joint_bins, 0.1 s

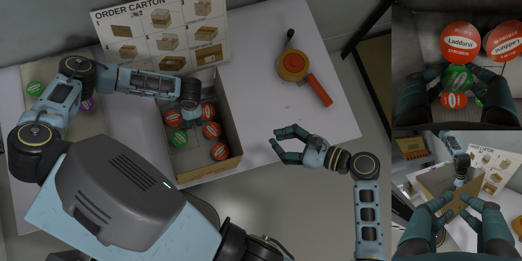R joints -1 69 -13 108 132 -68 3, 387 -205 291, 0 91 -41, 100 0 0, 10, tips 19 -13 132, 19 13 131, -19 13 131, -19 -13 131. L joints 52 24 -91 85 56 -72 109, 412 73 42, 0 1 -100, -74 -68 0, 29, tips 19 23 130, 19 -22 130, -19 -25 131, -19 26 130. Torso joints 794. Base. Camera 85 -115 1250, 23 12 -97, 45 -89 0

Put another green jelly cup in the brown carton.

128 128 128 128 128 128 128 22 128 128 128 128 128 128 128 128 128 128 128 128 128 128 128 128 128 128 128 34 128 130 128 129 125 129 128 124 129 128 131 129 128 128 128 128
